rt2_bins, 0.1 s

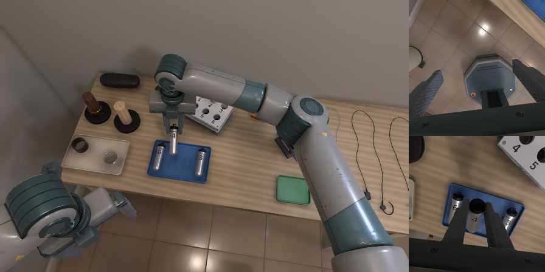R 713 -226 110, -3 10 -99, -60 -80 -6, 28. L 517 73 257, 0 0 -100, 0 -100 0, 128. Camera 321 -57 897, 36 -27 -89, -59 -80 0

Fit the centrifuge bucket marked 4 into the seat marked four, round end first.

0 133 120 135 121 116 131 255 128 128 128 128 128 128 0
